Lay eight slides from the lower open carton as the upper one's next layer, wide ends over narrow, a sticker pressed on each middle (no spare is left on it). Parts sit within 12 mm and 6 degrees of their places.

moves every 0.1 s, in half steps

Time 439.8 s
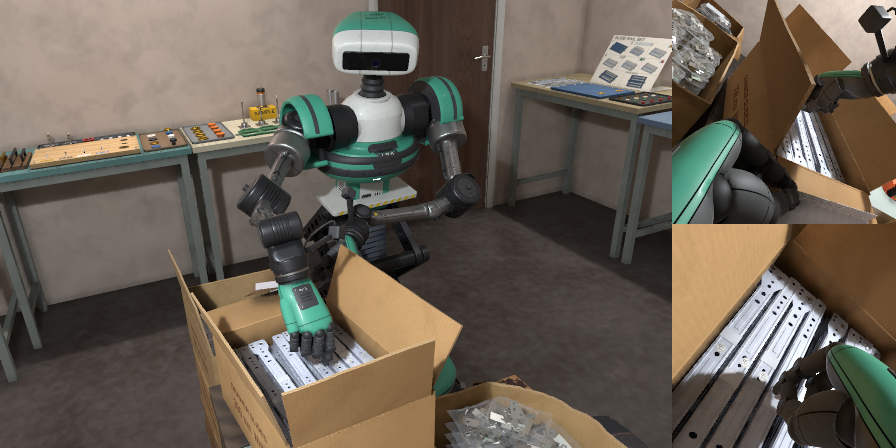C523 R483645450488597521548524416000t522567608i523575628m506544574r490540565l479539560e455609538 L482639503419521445442489581000t515457624i517448626m507455563r490457556l478458551e576635598

Rt499494504
Rt499494505i500495499
Ri499495499
Rt499497504
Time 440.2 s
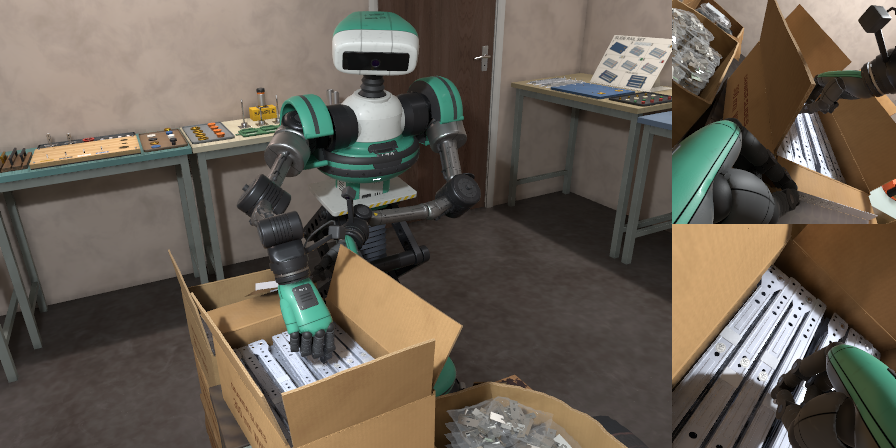C523 R483645450488597521548524416000t521561613i523569627m506544574r490540565l479539560e455609538 L482639503419521445442489581000t515457624i517448626m507455563r490457556l478458551e576635598

Rt499499502i499498500
Ri500498500
Rt500498501i500498500
Ri500497500
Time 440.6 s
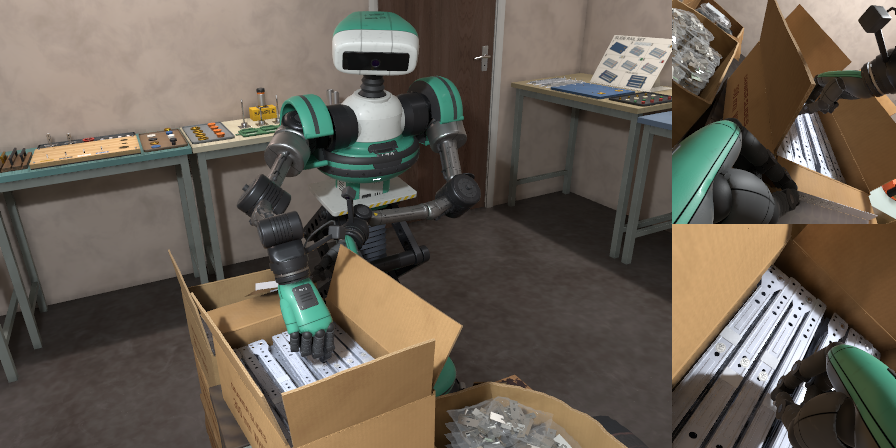C523 R483645450488597521548524416000t520559615i522568627m506544574r490540565l479539560e455609538 L482639503419521445442489581000t515457624i517448626m507455563r490457556l478458551e576635598

hold
Rt500499501i500496500
Ri500496499
Ri499500500
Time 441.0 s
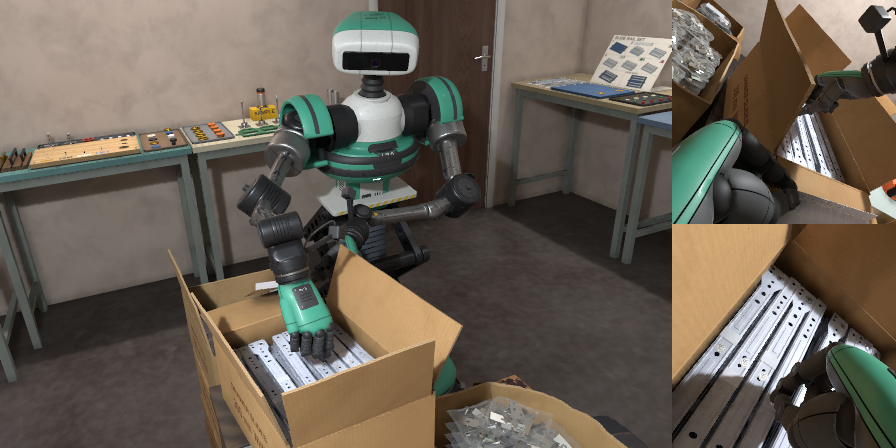C523 R483645450488597521548524416000t520558616i522565627m506544574r490540565l479539560e455609538 L482639503419521445442489581000t515457624i517448626m507455563r490457556l478458551e576635598

Rt500500501i499497499
Ri499496499
hold
Ri500496499
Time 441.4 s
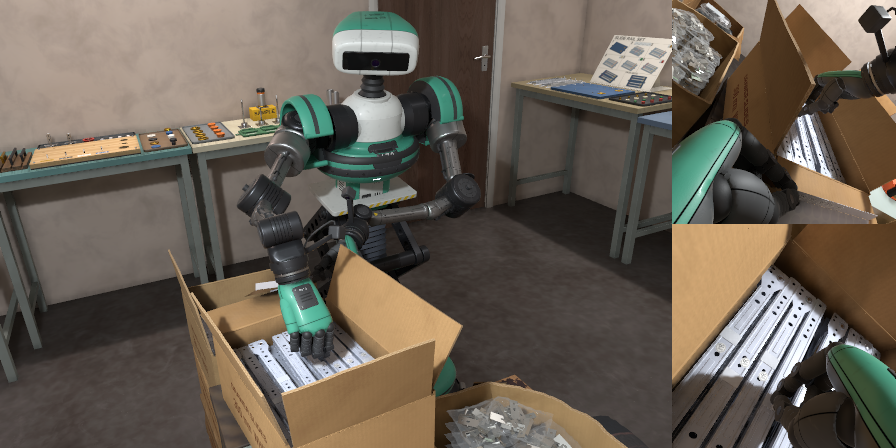C523 R483645450488597521548524416000t520557617i521564627m506544574r490540565l479539560e455609538 L482639503419521445442489581000t515457624i517448626m507455563r490457556l478458551e576635598

hold
Ri500496499
Rt499500500i499496499
Rt499499500
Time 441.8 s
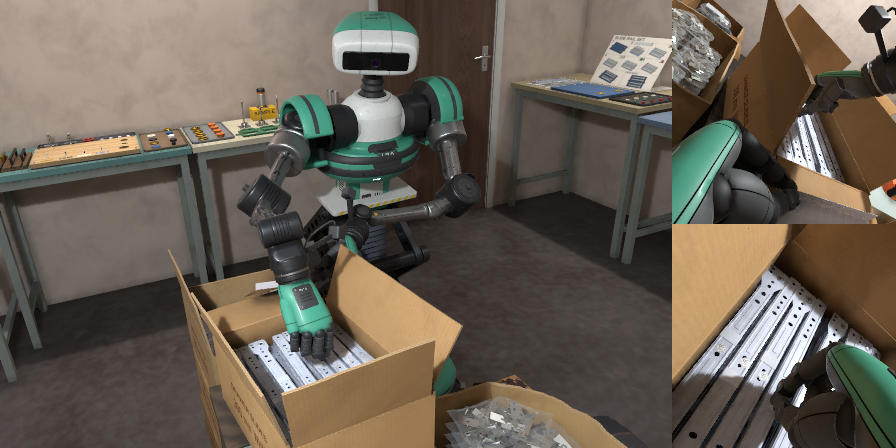C523 R483645450488597521548524416000t519557617i521563627m506544574r490540565l479539560e455609538 L482639503419521445442489581000t515457624i517448626m507455563r490457556l478458551e576635598

hold
Rt499499500
hold
Rt499502499
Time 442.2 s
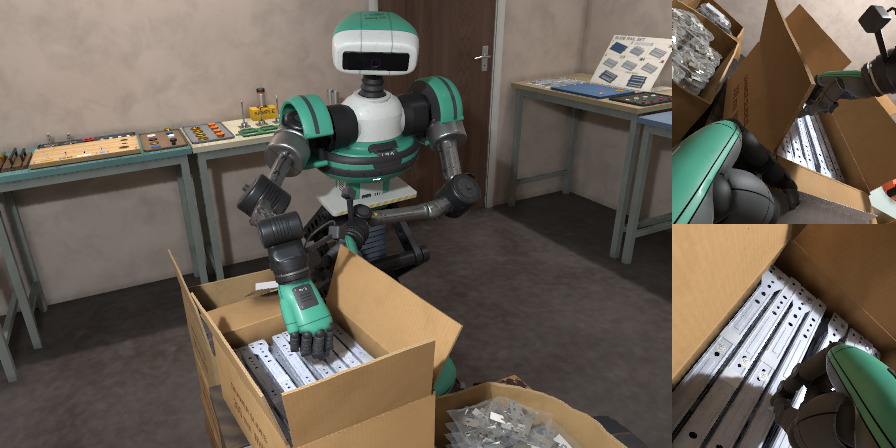C523 R483645450488597521548524416000t518555617i521562626m506544574r490540565l479539560e455609538 L482639503419521445442489581000t515457624i517448626m507455563r490457556l478458551e576635598

Rt500504499i500497499
Rt501503499
hold
Rt502504497
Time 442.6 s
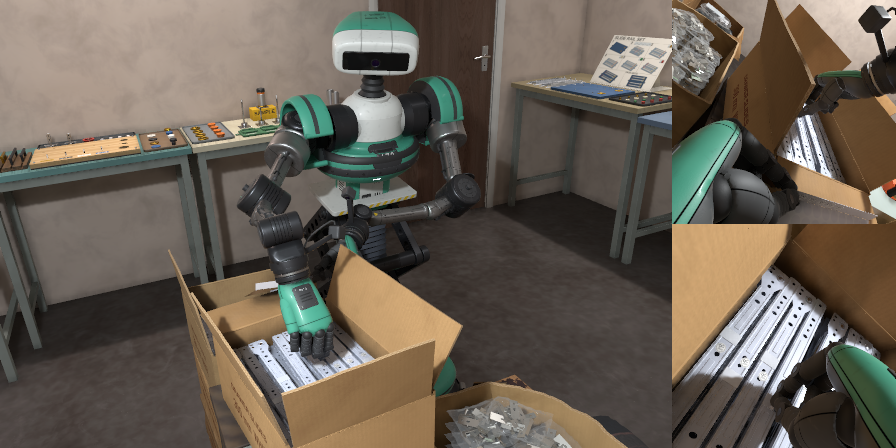C523 R483645450488597521548524416000t518556617i521562626m506544574r490540565l479539560e455609538 L482639503419521445442489581000t515457624i517448626m507455563r490457556l478458551e576635598

Rt503509494
Rt503510493
hold
Rt502508495
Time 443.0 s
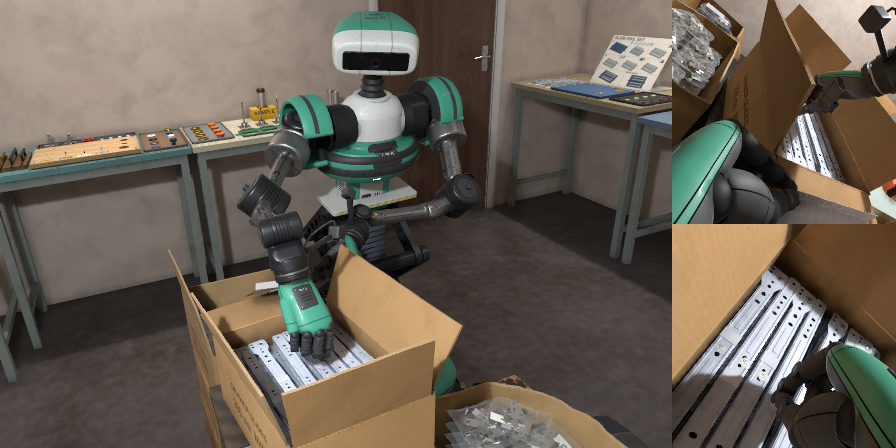C523 R483645450488597521548524416000t520560615i521565627m506544574r490540565l479539560e455609538 L482639503419521445442489581000t515457624i517448626m507455563r490457556l478458551e576635598

Rt501504498
Rt501502499
Rt501502499
hold
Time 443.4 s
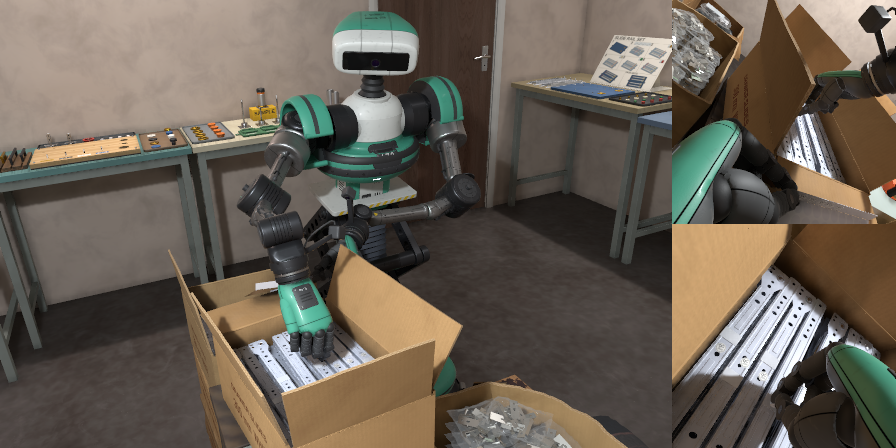C523 R483645450488597521548524416000t519559616i521565627m506544574r490540565l479539560e455609538 L482639503419521445442489581000t515457624i517448626m507455563r490457556l478458551e576635598

hold
hold
R498504495
R497508492
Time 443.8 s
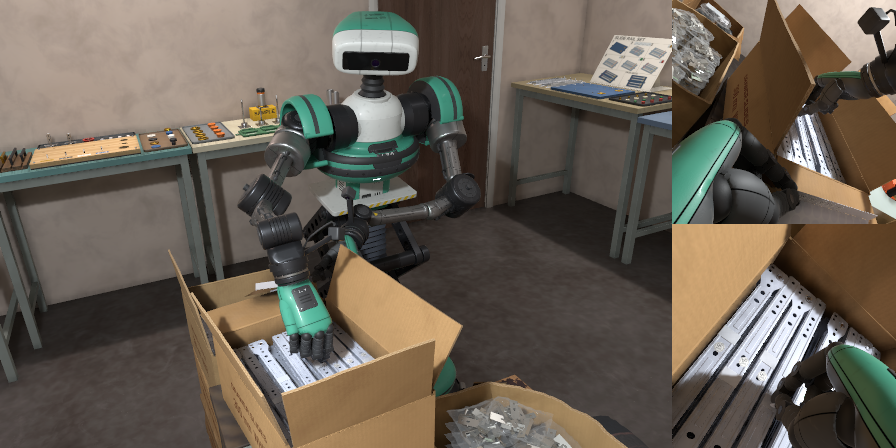C523 R483646449488597521548524416000t519559616i521565627m506544574r490540565l479539560e455609538 L482639503419521445442489581000t515457624i517448626m507455563r490457556l478458551e576635598

R502508490498500499500
R506506491494500498500
R505506493489500496500
R502508494482500491500 Lt504475488i505527486
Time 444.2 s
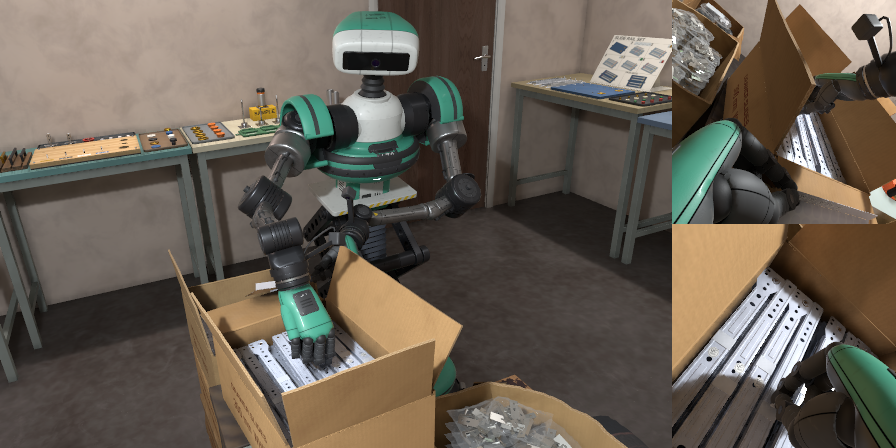C523 R484648447491598516549518415000t519559616i521565627m506544574r490540565l479539560e455610538 L483639503419520445442489581000t515457624i517448626m507455563r490457556l478458551e576635598

R501508498472500484500
R500510500463500479500
R497512501458500475500
R497514501457500474500
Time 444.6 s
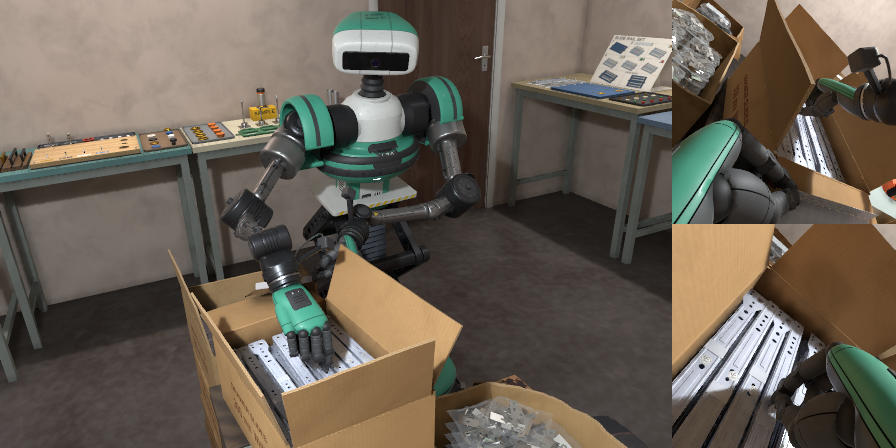C523 R485649446506599488550487414000t519558616i521564627m506544574r490540565l479539560e442620547 L482639503419521445442489581000t516457624i517448626m507455563r490457556l478458551e576635598

R500514500458502475500
R502514501463502479500
R500512500470500484500
R500510500476500486500
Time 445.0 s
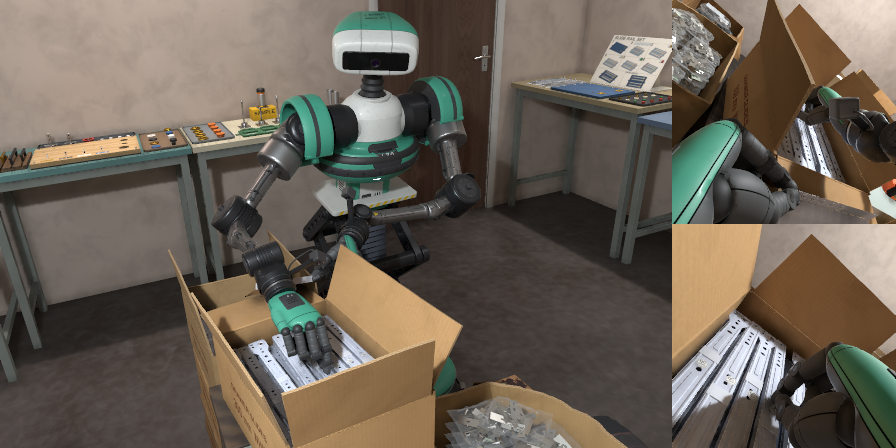C523 R486651445520591464546459421000t519558616i521565627m506544574r490540565l479539560e434628558 L482639503419521445442489581000t516457624i517448626m507455563r490457556l478458551e576635598

hold
hold
R501502498500500500500
hold
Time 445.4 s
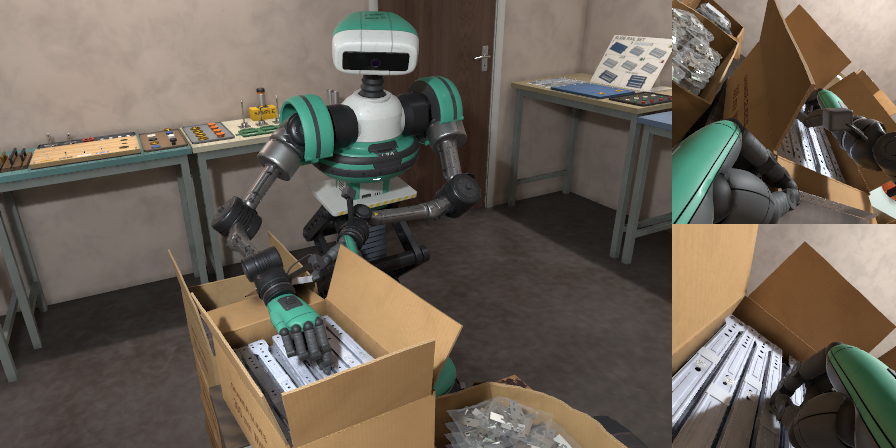C523 R486651445523589461544455423000t519558616i521565627m506544574r490540565l479539560e433630560 L482639503419520445442489581000t516457624i517448626m507455563r490457556l478458551e576635598

R500502500
hold
hold
Rt500495503
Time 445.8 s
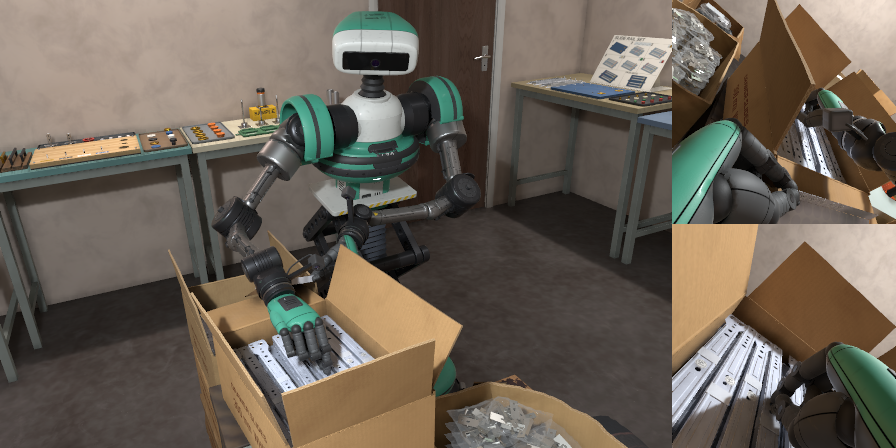C523 R486651445523589461544455423000t519558616i521565627m506544574r490540565l479539560e433630560 L482639503419520445442489581000t516457624i517448626m507455563r490457556l478458551e576635598

hold
hold
Rt500496502
Ri500497500
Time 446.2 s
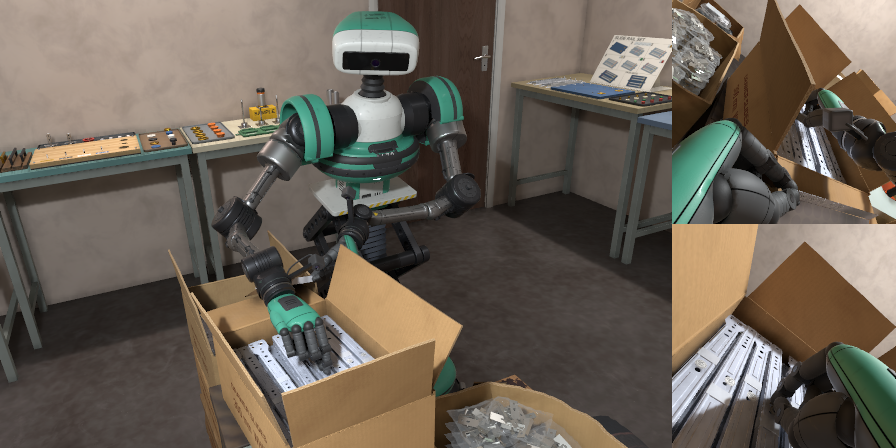C523 R486651445523589460544454423000t519556618i521564627m506544574r490540565l479539560e433630560 L482639503419520445442489581000t516457624i517448626m507455563r490457556l478458551e576635598

hold
Ri500497499
hold
hold
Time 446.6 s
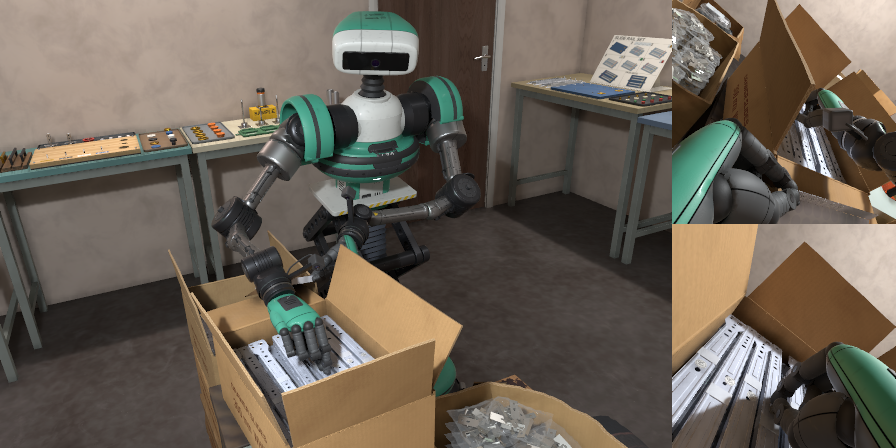C523 R486651445523589460544454423000t519554618i521564627m506544574r490540565l479539560e433630560 L482639503419520445442489581000t516457624i517448626m507455563r490457556l478458551e576635598

Ri500498499
hold
hold
Rt499498501
hold
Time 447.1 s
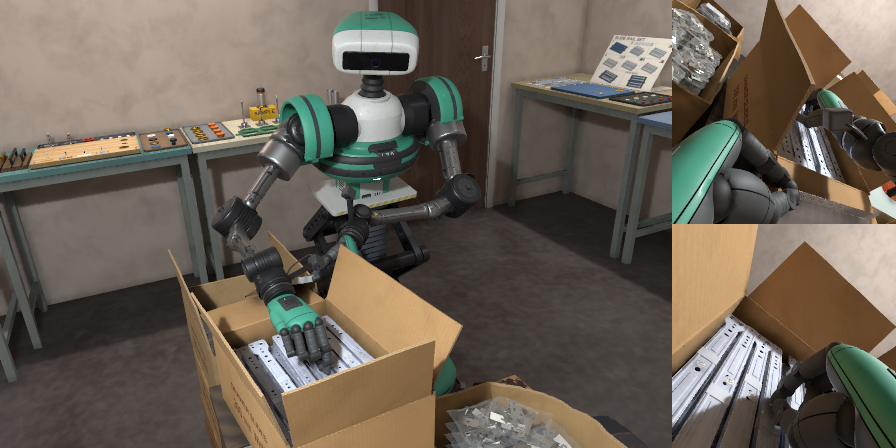C523 R486651445523589461544455423000t519554618i522564626m506544574r490540565l479539560e433630560 L482639503419520445442489581000t516457624i517448626m507455563r490457556l478458551e576635598

R502504501
hold
Rt499498501
R500504500t499498501
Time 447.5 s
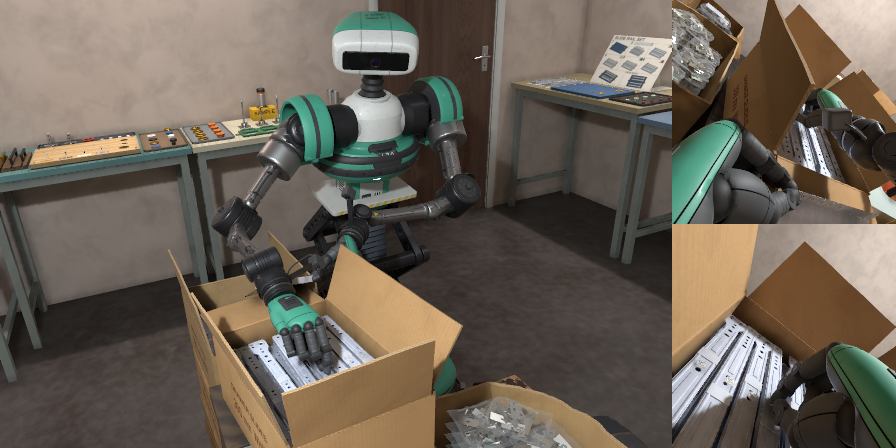C523 R486651445523589460544454423000t518554618i521564626m506544574r490540565l479539560e433630560 L482639503419520445442489581000t516457624i517448626m507455563r490457556l478458551e576635598

Rt498498501
hold
hold
R500506500
hold
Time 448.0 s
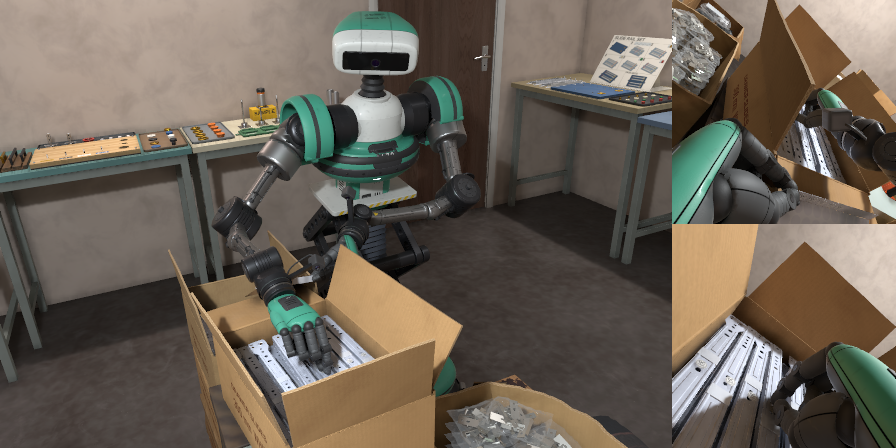C523 R486651445523589460544454423000t518554618i521564626m506544574r490540565l479539560e433630560 L482639503419520445442489581000t516457624i517448626m507455563r490457556l478458551e576635598

hold
Rt498498501i500502500
Ri499502500
R500506500i499502500
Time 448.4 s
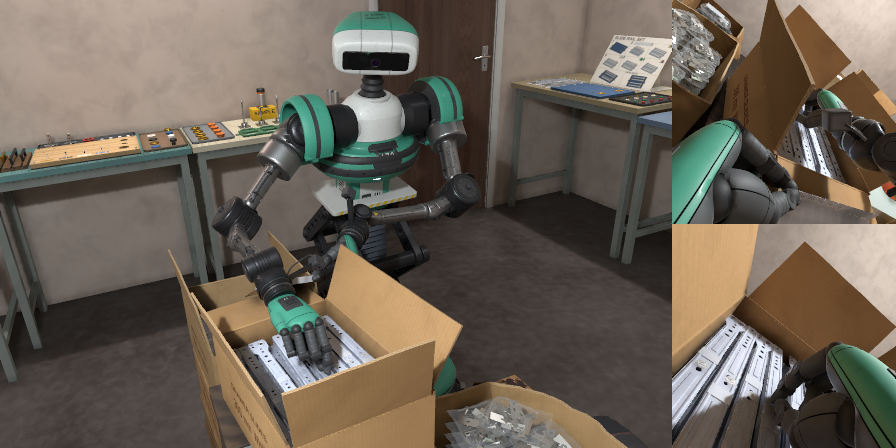C523 R486651445523589460544454423000t518555618i521566626m506544574r490540565l479539560e433630560 L482639504419520445442489581000t516457624i517448626m507455563r490457556l478458551e576635598

Ri499503500
hold
Rt499496502i500503500
Ri501504500
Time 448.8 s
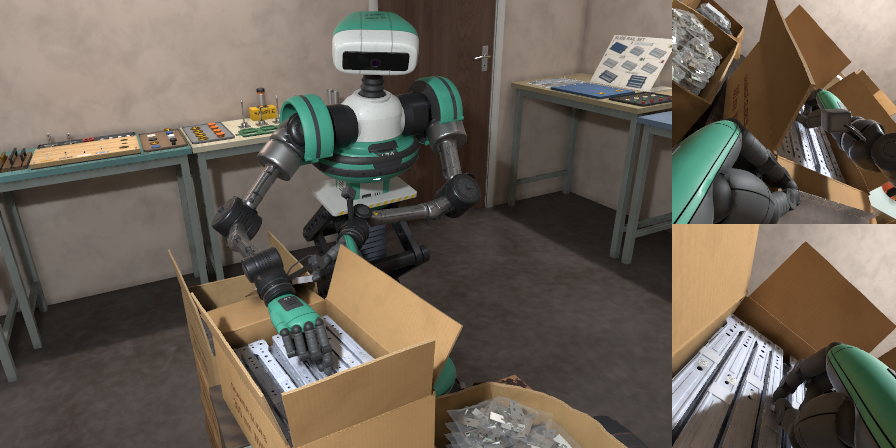C523 R486651445523589461544454423000t517555618i520569626m506544574r490540565l479539560e433630560 L482639504419520445442489581000t516457624i517448626m507455563r490457556l478458551e576635598

Rt499495502i501504500
Ri501505500
Rt499494503i500505501
Rt500495502i500505500
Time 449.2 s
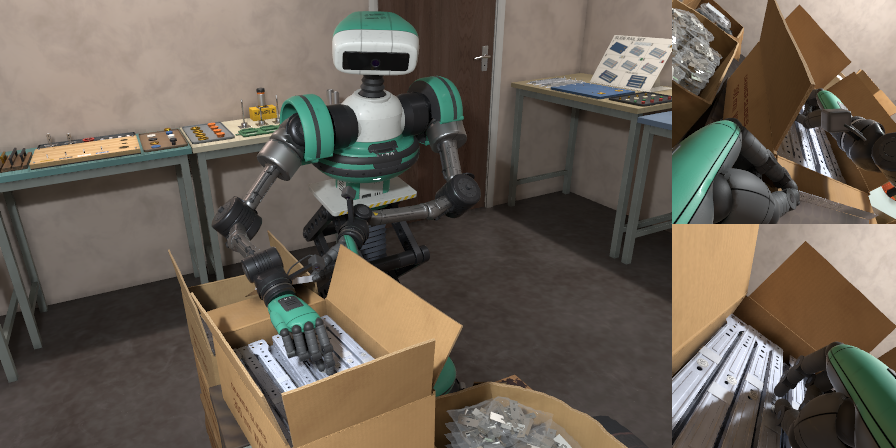C523 R486651445523589460544454423000t517555618i521575627m506544574r490540565l479539560e433630560 L482639504419520445442489581000t516457624i517448626m507455563r490457556l478458551e576635598

Ri500505500
hold
R500502500t500497502i500504500
R500496500t501498501
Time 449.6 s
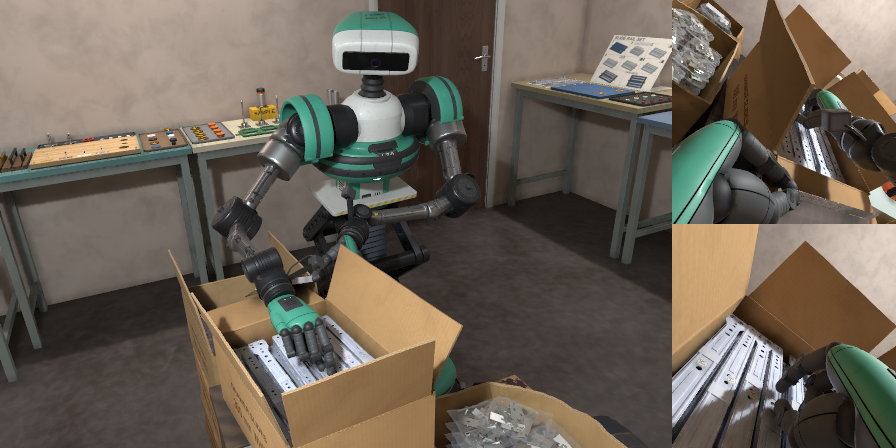C523 R486651445523589461544455423000t518555617i521580627m506544574r490540565l479539560e433630560 L482639503419520445442489581000t516457624i517448626m507455563r490457556l478458551e576635598

R503494499t501499501
R503496499
R503502499t499499501
R500506500i500501499
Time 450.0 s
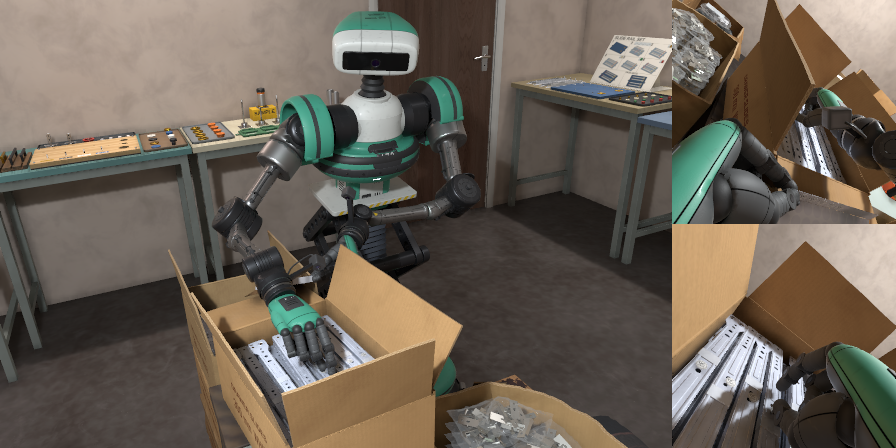C523 R486651445522589461544455423000t519554618i521581627m506544574r490540565l479539560e434630559 L482639503419521445442489581000t516457624i517448626m507455563r490457556l478458551e576635598

R500508500
R500508500t498497502
R500508500
Rt498495503
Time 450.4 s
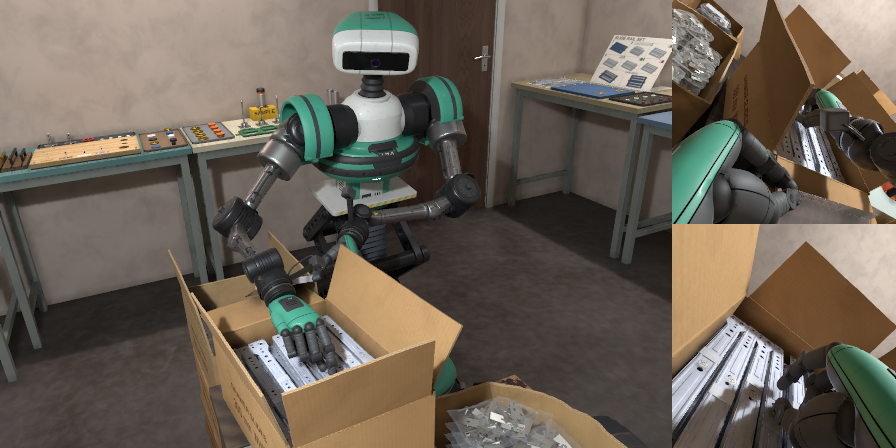C523 R486651445523589460544454423000t518556618i521582626m506544574r490540565l479539560e434630560 L482639504419520445442489581000t516457624i517448626m507455563r490457556l478458551e576635598

Rt497493503
Rt497490504
hold
Rt496489504
R498512499t496489504
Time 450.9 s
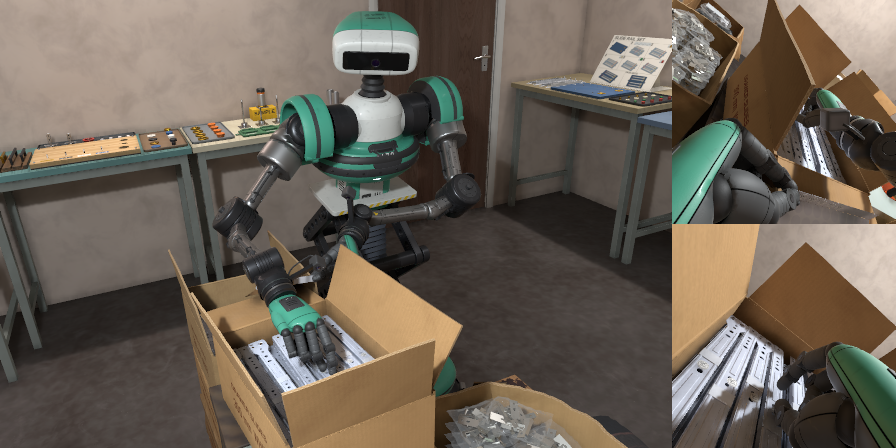C523 R486651445523589460544454423000t517555618i521582626m506544574r490540565l479539560e434630560 L483639504419520445442489581000t516457624i517448626m507455563r490457556l478458551e576635598

Rt497490504
Rt497492504
R498512499t497493504
hold
